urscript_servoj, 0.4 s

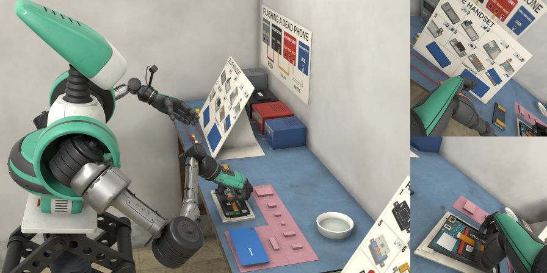R joints 56 25 -70 115 8 -94 75, 486 -4 14, 14 0 -99, 99 -7 14, 6, tips 18 31 106, 18 63 108, 6 43 74, -10 40 66, -22 40 59. L joints -35 39 57 125 96 -59 50, 392 400 142, 38 -82 -42, -80 -52 30, 96, tips 15 12 123, 21 -106 124, 4 -106 125, -13 -107 122, -28 -104 102. Torso joints 204. Base. Camera 172 -1289 842, 16 90 -42, 98 -19 -4
servoj([0.9738, 0.4449, -1.2236, 2.0083, 0.1479, -1.6357, 1.3134]) # right
rq_move(238) # right
set_thumb([0.018, 0.031, 0.106]) # right
set_index([0.018, 0.063, 0.108]) # right
set_middle([0.006, 0.043, 0.074]) # right
set_ring([-0.010, 0.040, 0.066]) # right
set_little([-0.022, 0.040, 0.059]) # right
servoj([-0.6103, 0.6799, 0.9954, 2.1741, 1.6721, -1.0327, 0.8680]) # left
rq_move(0) # left
set_thumb([0.015, 0.012, 0.123]) # left
set_index([0.021, -0.106, 0.124]) # left
set_middle([0.004, -0.106, 0.125]) # left
set_ring([-0.013, -0.107, 0.122]) # left
set_little([-0.028, -0.104, 0.102]) # left
set_torso([0.204])
set_base([0.000, 0.000, 0.0000])

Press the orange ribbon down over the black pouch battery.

servoj([0.9624, 0.4487, -1.2307, 2.0019, 0.1372, -1.6218, 1.3189]) # right
rq_move(237) # right
set_little([-0.021, 0.040, 0.059]) # right
servoj([-0.6094, 0.6825, 0.9934, 2.1727, 1.6708, -1.0315, 0.8693]) # left
set_base([0.000, 0.000, 0.0005])
